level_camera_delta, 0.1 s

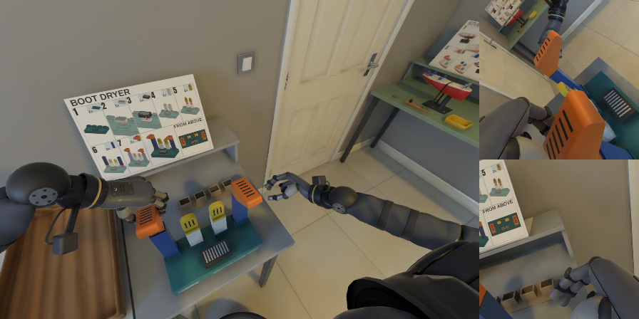R 104 559 381, -81 58 -4, -5 0 100, 28, tips 15 25 125, 24 68 126, 6 68 125, -10 40 66, -22 39 60. L -227 453 240, -6 99 9, -89 -1 -46, 39, tips 17 -20 125, 22 -74 126, 4 -74 125, -10 -40 66, -21 -39 60. Base. Camera 750, 0 73 69, 100 0 0

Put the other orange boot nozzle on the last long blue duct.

R500500499500500500501t500500500i499500500m500499500r500500500l501500499 L504505491512500506485t501479496i499513497m500508498r500500500l501500500 B500500500
